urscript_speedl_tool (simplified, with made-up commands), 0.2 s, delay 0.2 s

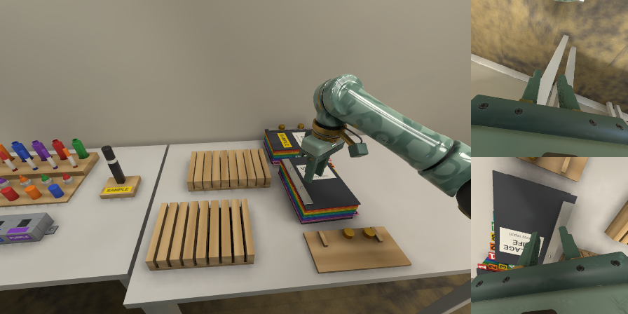R 206 363 402, 0 100 0, -81 0 -59, 34. L -189 674 84, 18 96 24, -97 21 -13, 28. Base. Head -12 37. Camera 1336, 0 61 80, 100 0 0

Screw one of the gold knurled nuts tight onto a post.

right: speedl(in_tool([0.079, 0.015, 0.013, -0.02, 0.02, -0.69]), a=5)
right: rq_move(176)
left: speedl(in_tool([0.000, 0.000, 0.000, 0.00, 0.00, 0.00]), a=5)
left: rq_move(189)
set_base([0.000, 0.000, 0.00])
set_head([0.00, 0.00])
